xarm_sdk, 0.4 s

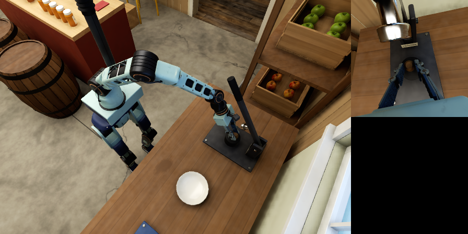R 667 253 92, 54 7 -84, 12 -99 0, 34. Camera 716 -279 1047, -33 39 -86, 80 60 -3
arm.set_servo_cartesian([667.0, 252.9, 91.6, 179.9, -32.8, 7.1])
arm.set_gripper_position(211)

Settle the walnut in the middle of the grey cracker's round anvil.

arm.set_servo_cartesian([667.1, 252.9, 91.8, 180.0, -32.9, 7.1])
arm.set_gripper_position(323)
